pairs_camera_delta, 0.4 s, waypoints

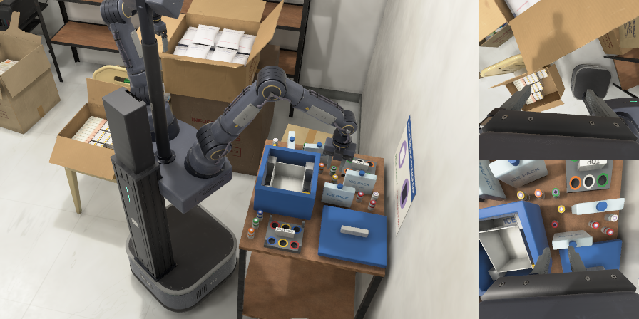R 364 27 1738, -3 69 72, 96 23 -18, 35. L -383 -537 2112, -2 70 71, 71 51 -48, 110. Base. Camera 1436, 2 -70 -72

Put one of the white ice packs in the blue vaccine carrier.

R: position x=+30 y=+47 z=+4 rotation rx=-0.1 ry=-0.9 rz=-2.0 | L: position x=+0 y=+0 z=+0 | base forward=+0 left=+0 turn_left=+0.0
